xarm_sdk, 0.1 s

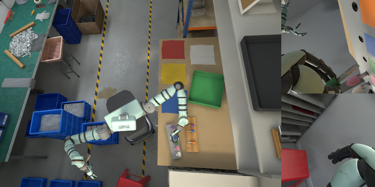R 378 -423 197, 0 0 -100, 100 0 0, 81, tips 13 -10 103, 18 89 104, 3 90 105. L 504 269 102, 88 -32 -34, 31 95 -8, 13, tips 14 -25 104, 18 -51 106, 4 -52 105. Base. Camera 565 115 1592, -38 7 -92, 47 87 -13
right.set_servo_cartesian([378.4, -423.5, 197.0, -179.9, -0.1, 90.0])
right.set_gripper_position(850)
right.move_thumb(12.6, -10.3, 103.3)
right.move_index(17.8, 89.0, 104.3)
right.move_middle(3.4, 89.6, 105.3)
left.set_servo_cartesian([504.0, 268.8, 102.0, -167.1, 69.5, 173.8])
left.set_gripper_position(138)
left.move_thumb(13.8, -25.5, 104.5)
left.move_index(18.3, -50.7, 105.6)
left.move_middle(3.9, -51.7, 105.2)
base.move(0.0, 0.0, 0.0)

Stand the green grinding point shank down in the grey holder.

right.set_servo_cartesian([378.3, -423.6, 197.0, -179.9, -0.1, 90.0])
left.set_servo_cartesian([500.5, 260.3, 98.4, -175.6, 73.6, 162.3])
left.set_gripper_position(1)
left.move_thumb(15.8, -39.6, 100.4)
left.move_index(17.4, -41.0, 102.1)
left.move_middle(4.0, -47.8, 103.2)
